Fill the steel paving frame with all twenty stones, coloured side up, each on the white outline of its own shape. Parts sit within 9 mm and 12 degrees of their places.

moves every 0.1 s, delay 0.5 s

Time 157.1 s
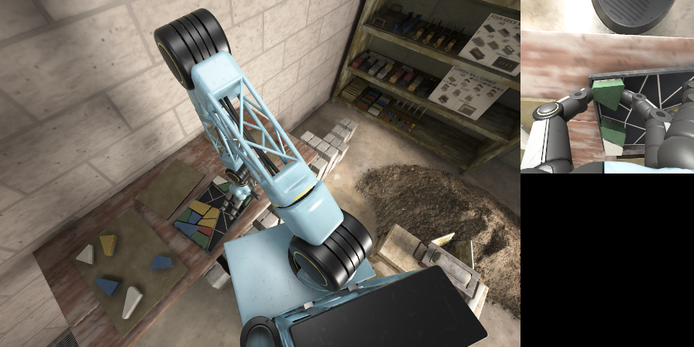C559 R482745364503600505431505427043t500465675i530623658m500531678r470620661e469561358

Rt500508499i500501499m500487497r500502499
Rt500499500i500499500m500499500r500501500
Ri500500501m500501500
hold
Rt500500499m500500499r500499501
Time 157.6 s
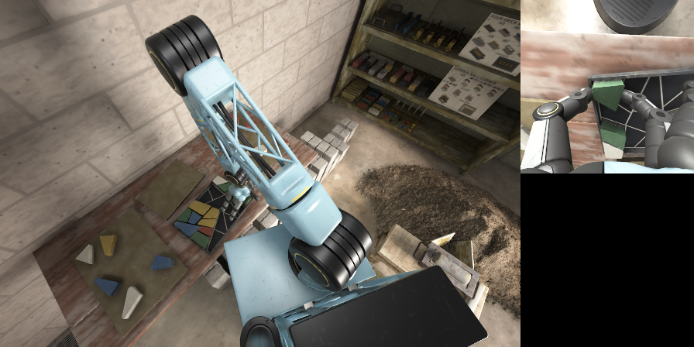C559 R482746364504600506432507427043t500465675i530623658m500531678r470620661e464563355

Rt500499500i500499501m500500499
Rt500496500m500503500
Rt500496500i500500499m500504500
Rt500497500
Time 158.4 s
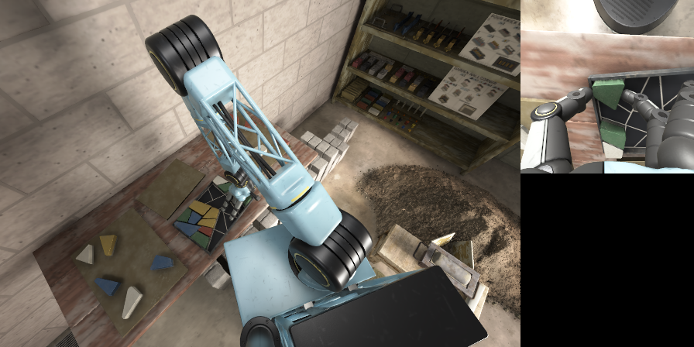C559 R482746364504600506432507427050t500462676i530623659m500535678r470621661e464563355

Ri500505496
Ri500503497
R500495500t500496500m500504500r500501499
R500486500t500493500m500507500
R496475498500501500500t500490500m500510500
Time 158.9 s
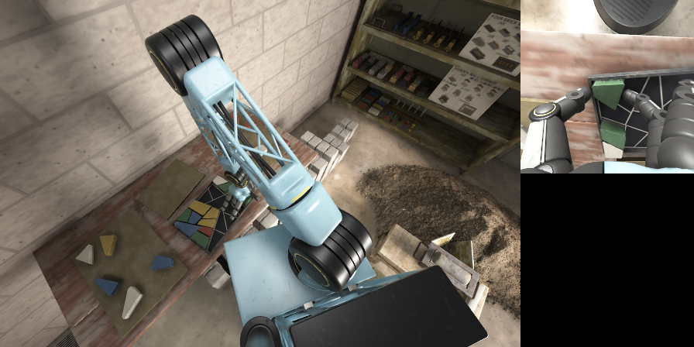C559 R482746364504600506432507427055t500460676i530619662m500538678r470620661e464563355

R488466495t500491500m500508500
R474466490499502500500
R459475484499504500500
R448486480499505500500
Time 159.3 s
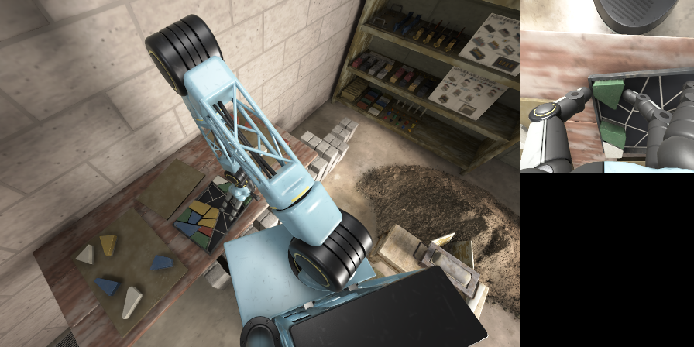C559 R482745364504600506432507427056t500459676i530624658m500539678r470625657e465562355

R442495477499504500500
R441499476499504501500
R441501476499504501500
R441500476499504501500
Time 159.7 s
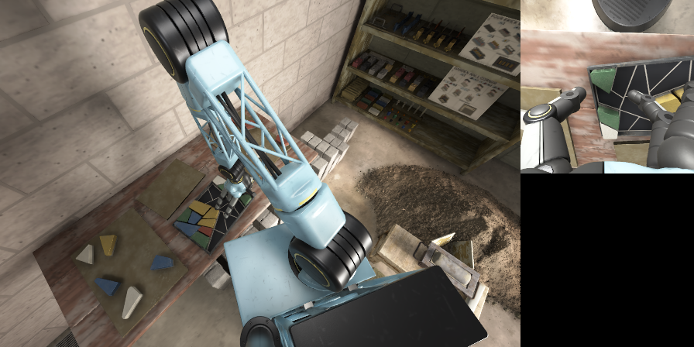C559 R476733362504600506430507429075t500450676i530624657m500548678r470624657e470549347

R441500476499504501500
R441500477500505501500
R442500477499505502500e478510473
R441500476499504502500e480511475
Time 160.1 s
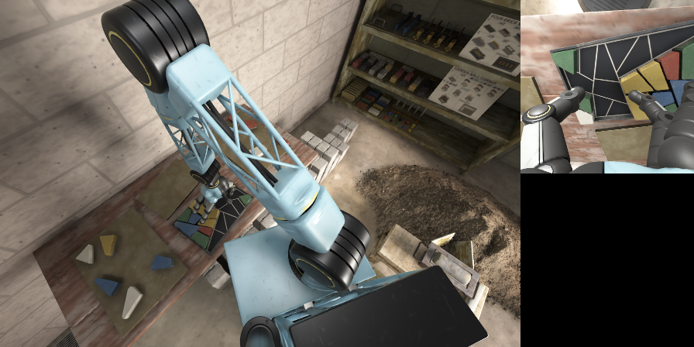C559 R456729353504600504426506433076t500449676i530624657m500549678r470624657e462546334

R441500477499504501500
R442500477500504501500
R442501476500504502500
R441500476499504502500
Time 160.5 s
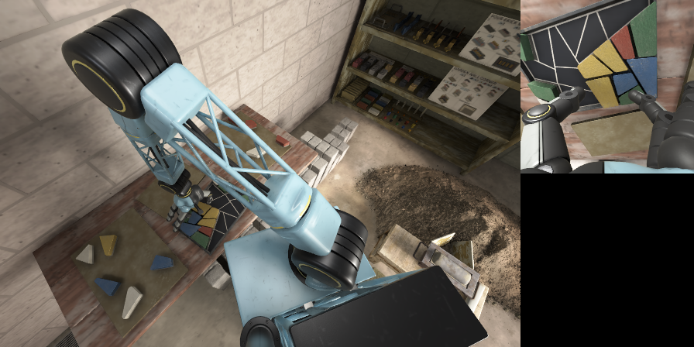C559 R427729342503600503421505439077t500449676i530624657m500549678r470624657e452549322

R441500477499504502500
R441500477500504502500
R442500475500504501500
R442500476499504501500e481526478
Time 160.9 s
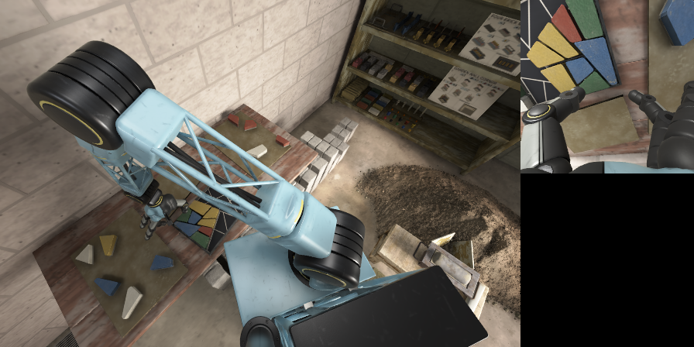C559 R405729332503600502417503444077t500449676i530624657m500549678r470624657e443554311

R441500477499504502500e482528480
R441500477500504502500
R441500476500504502500
R442501476499504502500
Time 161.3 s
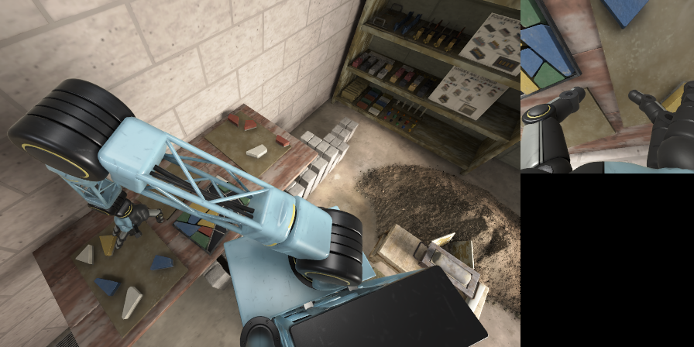C559 R376729320501600501414501450077t500449676i530624657m500549678r470624657e435563302

R444502478499504502500
R447504479500504502500
R453506481500504503500
R458508483500503503500
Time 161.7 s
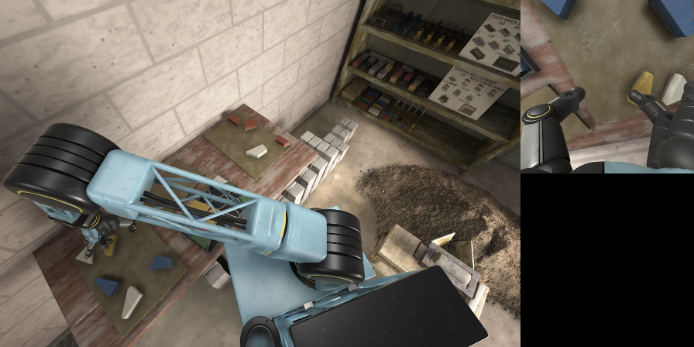C559 R350728310500600500410500455077t500449676i530624657m500549678r470624657e427575293

R466509488500503502500
R474510491
R485508495500501501500
R494505498
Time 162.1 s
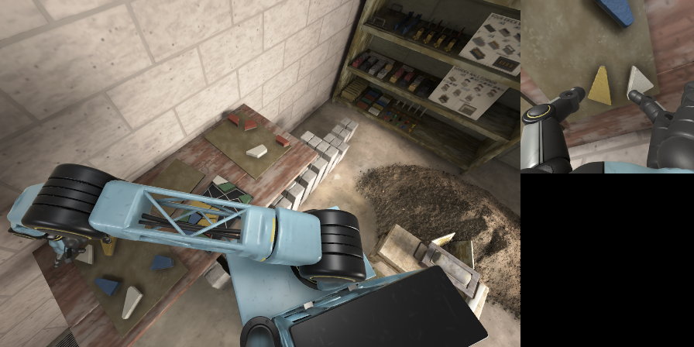C559 R326729300499600499408499461077t500449676i530624657m500549678r470624657e420594287

hold
R501500500499500501500
hold
hold
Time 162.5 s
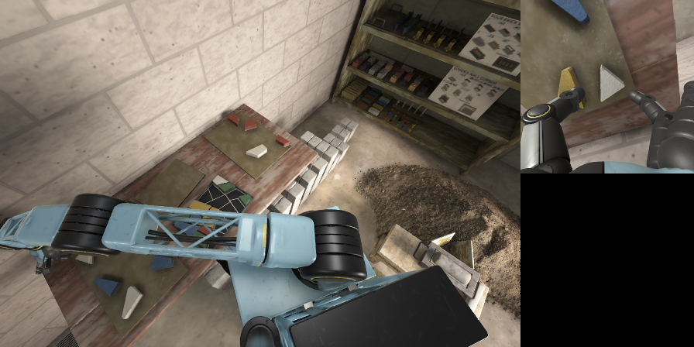C559 R312732294498600499406498465077t500449676i530624657m500549678r470624657e416614284

hold
hold
hold
R500505500t500504500m500496500
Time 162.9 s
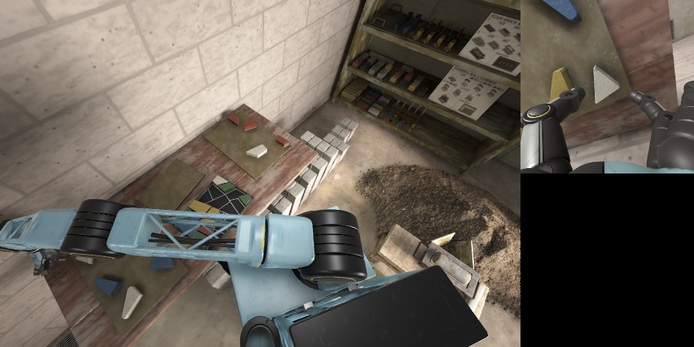C559 R309734293497600499406497466077t500449676i530624657m500549678r470624657e416618284

R500512500t500505500m500495500
R500517500500501500500t500505500m500495500
R500518499t500505500m500495500
R500515499t500505500m500495500
R500512500t500505500m500495500
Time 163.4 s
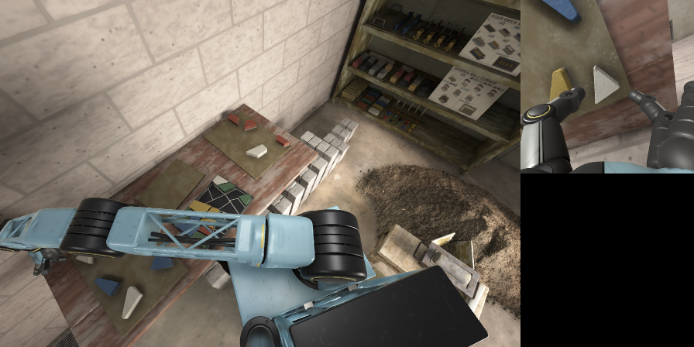C559 R309734293497600499406497466077t500449676i530624657m500549678r470624657e416617284

Rt500505500m500495500
R501503500t500505500m500495500
Rt500505500m500495500
Rt500505500m500495500
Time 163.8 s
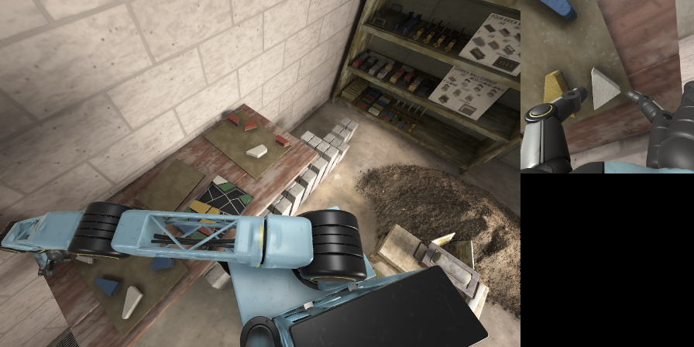C559 R309740293497600499406497467067t500454676i530624657m500543678r470624657e416624284

Rt500505500m500495500
Rt500505499i500498502m500492498r500498501
Rt500510498i500493506m500483496r500494505
Rt500515496i500493506m500476493r500493506
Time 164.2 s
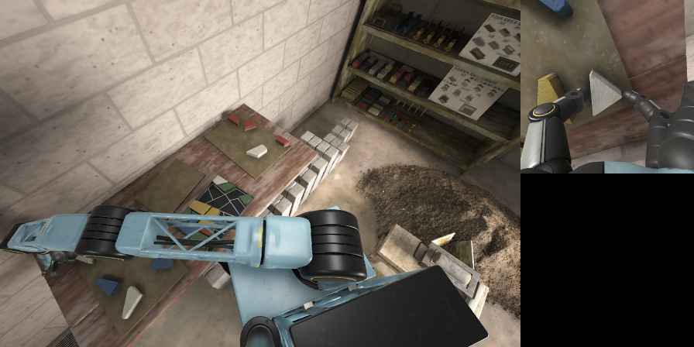C559 R308744293497600499406497467055t500459676i530624657m500538678r470624657e416627284

Ri500492506r500492506
Rt500517496i500492506m500476493r500492506
R500498500i500492506r500492506
R500491500i500492505r500492505
R501483500i500492505r500492505
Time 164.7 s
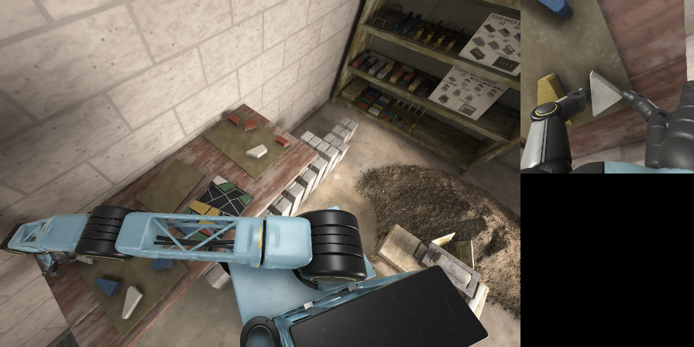C559 R308744292497600499406497466049t500462676i530622659m500534678r470622659e416627284

R502474501500501500500i500492505r500492505
R506469502500504500500i500492505r500492505
R516474505500512500500e503453493
R528483508500519500500e505449491
